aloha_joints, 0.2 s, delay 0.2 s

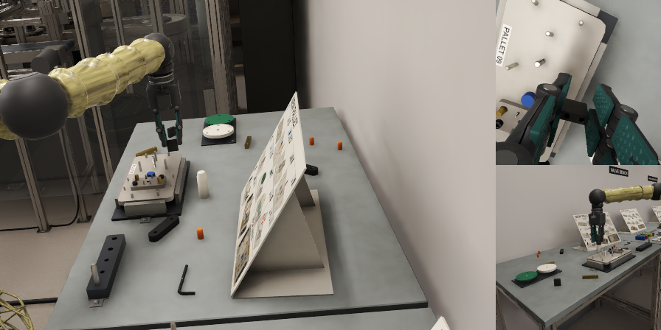R joints 110 60 72 110 -82 -85 -20, 702 -327 132, 2 0 -100, 92 -39 2, 27. Torso joints 613. Base. Camera 226 -1653 672, 42 80 -42, 86 -50 -8
[1.917, 1.050, 1.260, 1.912, -1.430, -1.491, -0.344, 0.24, 0.613, 0.000, 0.000, 0.000]

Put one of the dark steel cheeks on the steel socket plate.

[1.941, 1.188, 1.233, 2.074, -1.455, -1.508, -0.217, 0.00, 0.613, 0.000, 0.000, 0.000]
